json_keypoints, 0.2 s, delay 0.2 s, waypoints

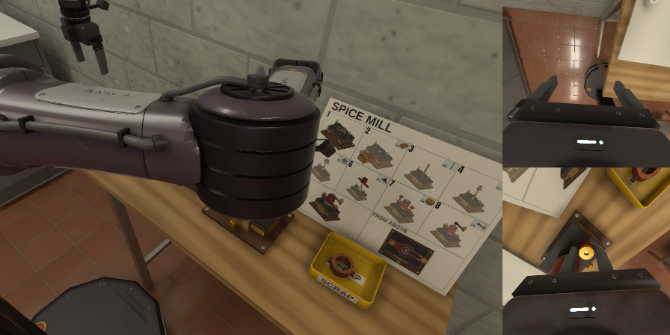R 451 -407 116, 0 0 -100, -70 -72 0, 35. L 456 270 213, 0 0 -100, 0 -100 0, 110. Base. Camera 41 -599 625, 61 39 -69, 59 -80 7
{"right": {"points": [450.9, -407.6, 236.0, 469.8, -387.7, 116.0, 431.6, -427.0, 116.0]}, "left": {"points": [456.6, 270.4, 333.4, 456.4, 205.5, 213.4, 456.4, 335.5, 213.5]}, "base": [0.0, 0.0, 0.000]}

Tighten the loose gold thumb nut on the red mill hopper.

{"right": {"points": [450.4, -407.3, 236.3, 445.4, -380.1, 116.2, 455.6, -435.0, 116.3]}, "left": {"points": [456.4, 270.8, 332.8, 456.3, 205.8, 212.9, 456.2, 335.8, 212.8]}, "base": [0.5, 0.3, 0.001]}
